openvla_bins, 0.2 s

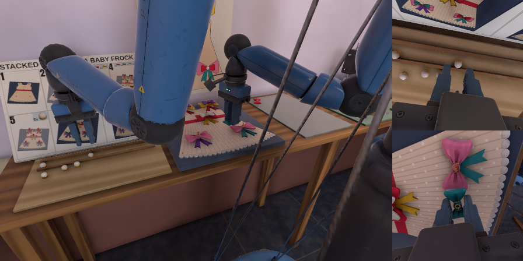R 119 -38 705, 1 86 50, 58 40 -71, 22. L -323 26 616, 1 86 50, 93 -19 30, 24. Base. Camera 389, -1 -87 -50

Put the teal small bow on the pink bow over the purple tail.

94 133 119 127 150 142 1 128 128 128 128 128 128 64 128 128 128
